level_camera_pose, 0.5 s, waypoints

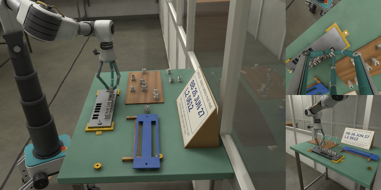R -189 617 1152, -1 100 -4, 91 2 42, 12, tips 0 -16 198, 6 3 196, -12 7 199. Base. Camera 680, -3 50 86, 100 5 0
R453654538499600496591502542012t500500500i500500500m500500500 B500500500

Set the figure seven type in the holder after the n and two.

R453656538500600496591502542000t500510497i497498499m508489496
